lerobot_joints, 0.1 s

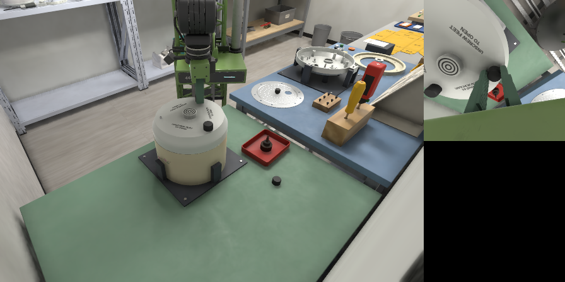R joints 1 23 120 0 37 84, 689 -15 177, 0 0 -100, -100 -8 0, 24. Torso joints 568. Base. Camera 1347 -14 585, -75 4 -66, 5 100 0
{"j1.pos": 1.3, "j2.pos": 23.2, "j3.pos": 119.8, "j4.pos": -0.2, "j5.pos": 36.7, "j6.pos": 84.2, "grip.pos": 23, "t1.pos": 568.3, "forward.pos": 0.0, "left.pos": 0.0, "turn_left.pos": 0.0}

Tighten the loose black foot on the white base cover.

{"j1.pos": 1.2, "j2.pos": 23.2, "j3.pos": 119.8, "j4.pos": -0.4, "j5.pos": 36.9, "j6.pos": 104.7, "grip.pos": 14, "t1.pos": 568.3, "forward.pos": 0.1, "left.pos": -0.1, "turn_left.pos": 0.0}
